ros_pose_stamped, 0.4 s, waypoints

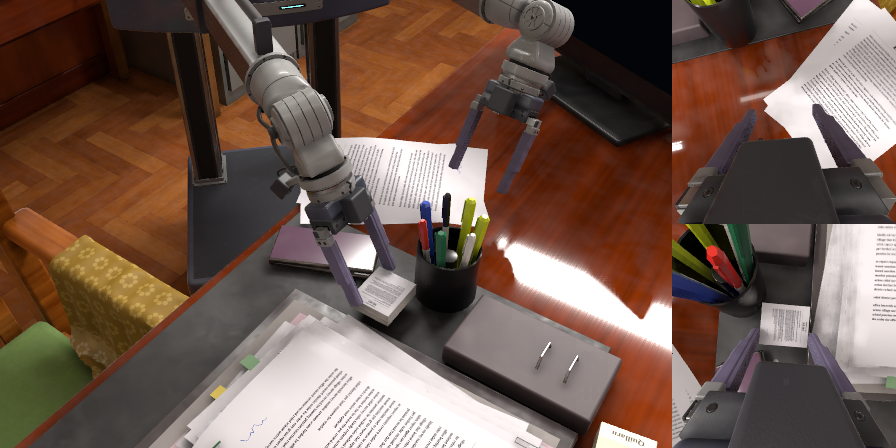R 878 101 52, 31 31 -90, 70 -71 0, 69. L 695 308 63, 31 -42 -86, -80 -59 0, 80. Camera 1514 -31 729, -74 10 -66, 15 99 -2
right_pose: {position: {x: 0.8776, y: 0.1012, z: 0.0519}, orientation: {x: -0.902, y: -0.370, z: -0.205, w: 0.086}}
right_gripper: {position: 0.0689}
left_pose: {position: {x: 0.6952, y: 0.3080, z: 0.0629}, orientation: {x: 0.860, y: -0.434, z: 0.240, w: 0.122}}
left_gripper: {position: 0.0800}

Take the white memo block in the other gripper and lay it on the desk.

right_pose: {position: {x: 0.8764, y: 0.1005, z: 0.1520}, orientation: {x: -0.900, y: -0.369, z: -0.213, w: 0.089}}
right_gripper: {position: 0.0590}
left_pose: {position: {x: 0.6956, y: 0.3080, z: 0.1620}, orientation: {x: 0.860, y: -0.434, z: 0.240, w: 0.122}}
